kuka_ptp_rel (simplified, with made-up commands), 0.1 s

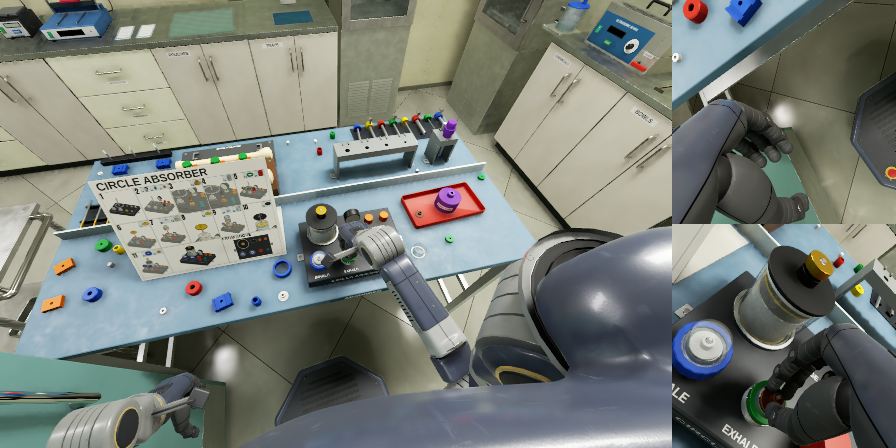R joints -36 -11 25 111 -2 -64 12, 412 -162 87, 0 0 -100, 100 4 0, 8, tips 15 34 124, 24 57 126, 6 57 125, -10 40 66, -21 39 59. L joints -26 -51 26 133 19 -76 7, 157 252 93, -47 0 -88, -88 0 47, 40, tips 15 -19 124, 21 -74 125, 4 -74 126, -12 -75 122, -27 -77 109. Torso joints 739. Base. Head -18 56. Camera 98 -22 738, 53 -17 -83, -31 -95 0

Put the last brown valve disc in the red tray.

R: GRIP(3.4)
R: SET_index({index_x 0.3, index_y 1.8, index_z -0.5})
L: GRIP(40.3)
